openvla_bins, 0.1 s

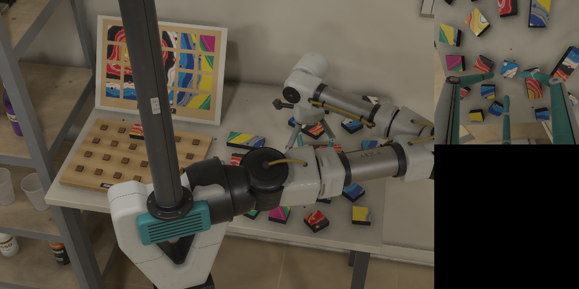R 245 28 1765, 5 71 70, 72 -52 46, 68, tips 0 -40 199, 35 20 200, -35 20 200. Base. Camera 1356, -6 -71 -70

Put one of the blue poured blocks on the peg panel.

144 135 121 127 131 130 99 128 128 128 128 128 128 128 128 128 128 128 128
